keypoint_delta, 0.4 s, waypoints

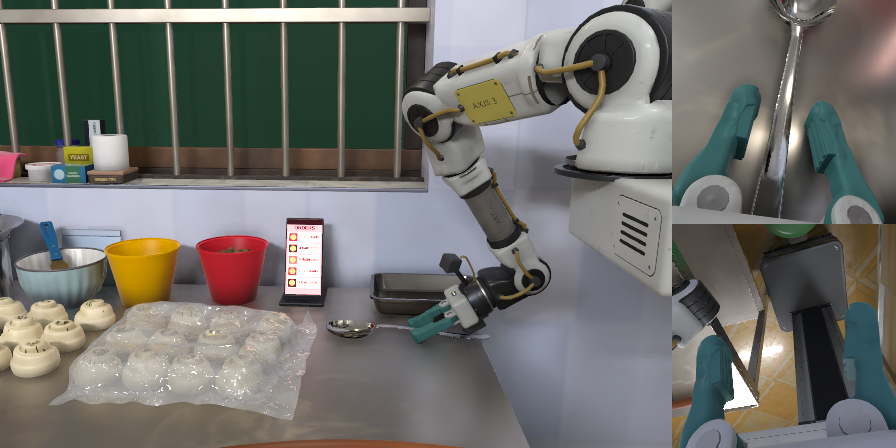R 471 70 929, 0 100 0, 100 0 -6, 72. L 137 373 896, -86 51 0, 0 0 100, 30. Camera 388, 0 22 98, 100 0 0

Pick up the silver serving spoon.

R500500500500500500500500500 L500500501499500476499500518
